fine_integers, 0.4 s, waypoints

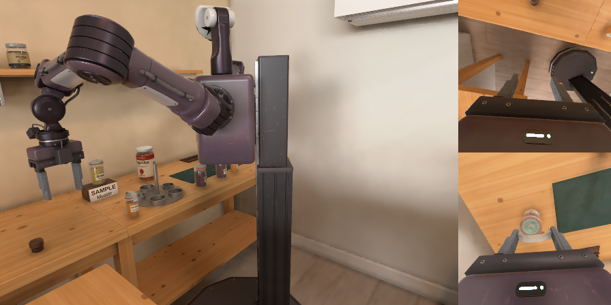R 22 -806 147, 1 1 -100, 71 70 1, 66. L 447 287 235, 0 1 -100, -51 -86 0, 68. Base. Camera -26 937 494, 7 -97 -25, -100 -6 -3
2209,-80606,14717,12164,28936,133,6593,44697,28716,23451,-30266,8273,80,6793,0,0,0

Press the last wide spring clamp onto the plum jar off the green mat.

1656,-81529,14798,12175,28925,30,5636,44708,28787,23418,-30280,8275,84,6793,2,3,2
